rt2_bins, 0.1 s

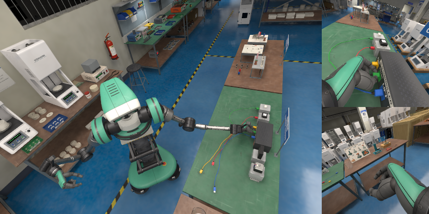R 358 -383 284, 8 79 -60, 100 -9 1, 18, tips 15 24 124, 15 70 125, 6 43 74, -10 40 66, -21 39 60. L 393 868 45, 49 57 -66, 79 -60 6, 0, tips 9 -44 120, 15 -66 125, 7 -45 63, -10 -43 56, -22 -42 51. Base. Camera 945 101 1170, -72 13 -68, 33 93 -18

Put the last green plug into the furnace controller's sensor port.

0 128 128 128 128 128 128 207 128 128 128 128 128 128 128 128 128 128 128 128 128 128 128 126 127 129 128 128 128 255 128 128 128 128 128 128 128 128 128 128 128 128 128 128 128 128 128 128
